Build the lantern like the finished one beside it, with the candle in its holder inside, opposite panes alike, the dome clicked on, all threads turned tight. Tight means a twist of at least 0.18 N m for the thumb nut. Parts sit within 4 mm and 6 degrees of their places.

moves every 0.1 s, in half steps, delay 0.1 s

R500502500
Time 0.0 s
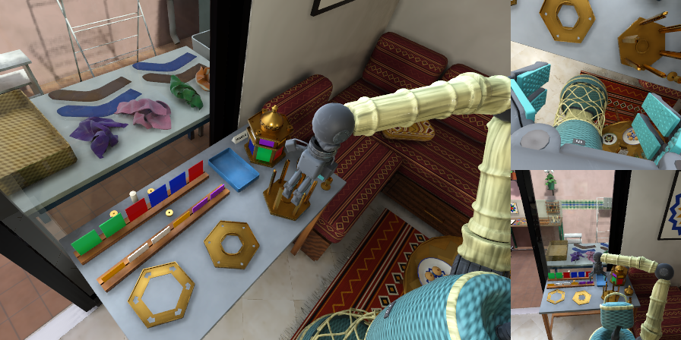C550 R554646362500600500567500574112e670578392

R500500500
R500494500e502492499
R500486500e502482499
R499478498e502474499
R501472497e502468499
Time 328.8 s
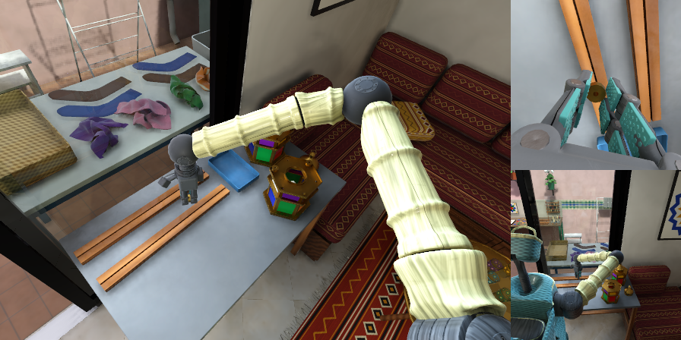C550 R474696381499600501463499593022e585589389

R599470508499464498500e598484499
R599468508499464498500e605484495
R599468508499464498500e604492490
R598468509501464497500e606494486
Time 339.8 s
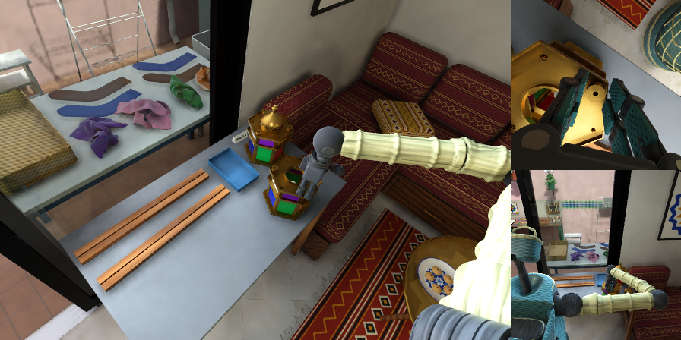C550 R568684389500600501456501410023e682603355

hold
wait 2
R499498498500542500500
R499498498500584500500
R499498498500598500500
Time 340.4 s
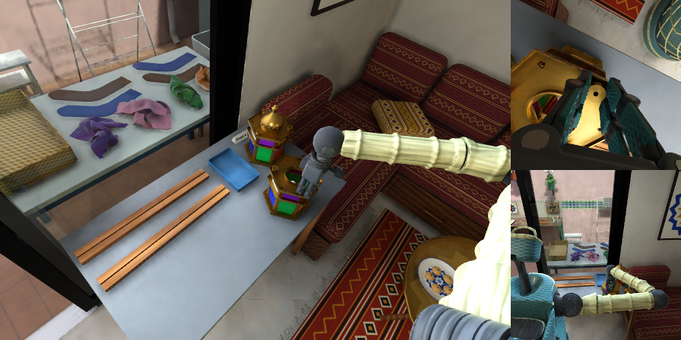C550 R568684389500600501430500428023e682603356

R499498498500600500500
R499498498500600500500
R499498498500600500500
R499498498500600500500
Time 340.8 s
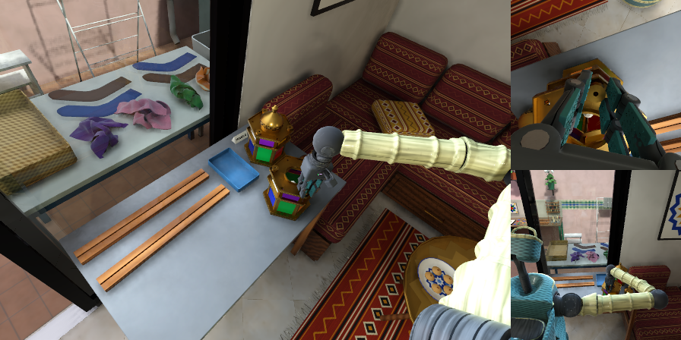C550 R568684389500600500400500497023e682603356

R499498498500600500500
R499498498500600500500
R499498498500600500500
R499498498500600500500
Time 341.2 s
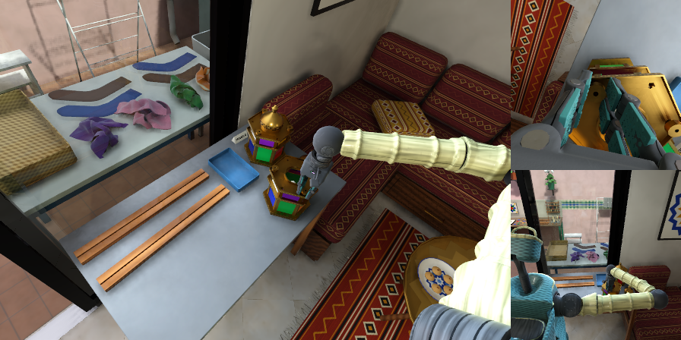C550 R568684389500600500420500560023e682602356

R499498498502600499500
R499498498502600499500
R499498498500600500500
R499498498500600500500
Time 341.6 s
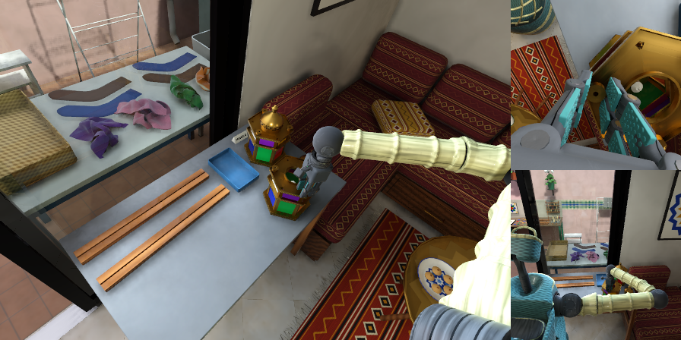C550 R568684389500600500494500600023e682602356

R499498498500600500500
R499498498500600500500
R499498498502598499500
R499498498502598499500
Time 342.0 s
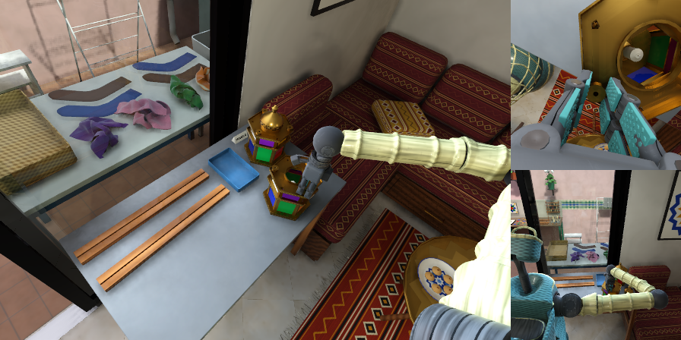C550 R568684389500600500565500576023e681602356

R499498498500600500500
R499498498500600500500
R499498498500600500500
R499498498500600500500
